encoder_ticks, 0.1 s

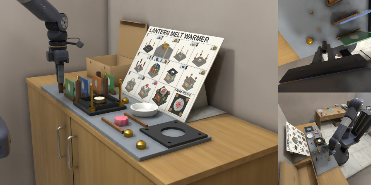R joints -29 32 93 0 55 34, 435 209 68, 1 0 -100, -9 -100 0, 18. Torso joints 530. Base. Camera -37 -1075 414, 53 80 -29, 84 -55 1
1716,2416,3102,2044,2671,2440,18,530,0,0,2048

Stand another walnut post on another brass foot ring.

1716,2409,3099,2044,2681,2440,10,530,0,0,2048
